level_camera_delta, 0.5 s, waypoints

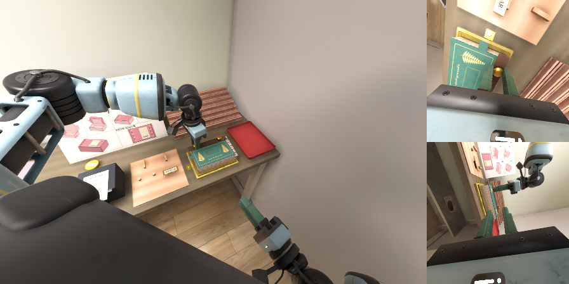R 89 425 151, -56 1 83, -1 -100 0, 22. L -74 438 395, 0 100 0, -56 0 83, 21. Base. Head 22 47. Camera 515, 0 73 68, 100 0 0

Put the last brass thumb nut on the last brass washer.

R500500500 L500499500500457500515 B500500500 E499500
